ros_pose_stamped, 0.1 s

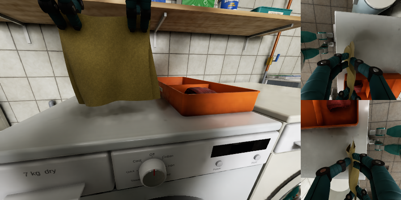R 421 -32 201, 8 0 -100, -100 0 -8, 1, tips 0 -8 143, 12 10 146, -12 10 146. L 416 83 197, 7 -1 -100, 100 -1 7, 0, tips 0 5 145, 12 -11 147, -12 -10 147. Base. Head -10 18. Camera 190 -16 119, 94 -16 -31, -17 -99 0
right_pose: {position: {x: 0.4207, y: -0.0318, z: 0.2006}, orientation: {x: -0.705, y: 0.708, z: -0.029, w: 0.028}}
right_gripper: {position: 0.0010}
right_thumb: {thumb_x: 0.0000, thumb_y: -0.0083, thumb_z: 0.1434}
right_index: {index_x: 0.0115, index_y: 0.0099, index_z: 0.1458}
right_middle: {middle_x: -0.0115, middle_y: 0.0098, middle_z: 0.1463}
left_pose: {position: {x: 0.4163, y: 0.0831, z: 0.1975}, orientation: {x: 0.709, y: 0.704, z: 0.021, w: 0.030}}
left_gripper: {position: 0.0000}
left_thumb: {thumb_x: 0.0000, thumb_y: 0.0055, thumb_z: 0.1452}
left_index: {index_x: 0.0115, index_y: -0.0111, index_z: 0.1469}
left_middle: {middle_x: -0.0115, middle_y: -0.0103, middle_z: 0.1470}
base: {forward: 0.0000, left: 0.0000, turn_left: 0.000}
head: {pan: -0.173, tilt: 0.313}

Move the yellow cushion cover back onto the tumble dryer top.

right_pose: {position: {x: 0.3888, y: -0.0324, z: 0.1816}, orientation: {x: -0.705, y: 0.709, z: -0.017, w: 0.014}}
right_gripper: {position: 0.0004}
right_thumb: {thumb_x: 0.0000, thumb_y: 0.0148, thumb_z: 0.1305}
right_index: {index_x: 0.0115, index_y: -0.0095, index_z: 0.1364}
right_middle: {middle_x: -0.0115, middle_y: -0.0111, middle_z: 0.1354}
left_pose: {position: {x: 0.3845, y: 0.0836, z: 0.1785}, orientation: {x: 0.709, y: 0.705, z: 0.011, w: 0.016}}
left_thumb: {thumb_x: 0.0000, thumb_y: -0.0217, thumb_z: 0.1280}
left_index: {index_x: 0.0115, index_y: 0.0113, index_z: 0.1354}
left_middle: {middle_x: -0.0115, middle_y: 0.0124, middle_z: 0.1355}
base: {forward: 0.0000, left: -0.0003, turn_left: 0.000}
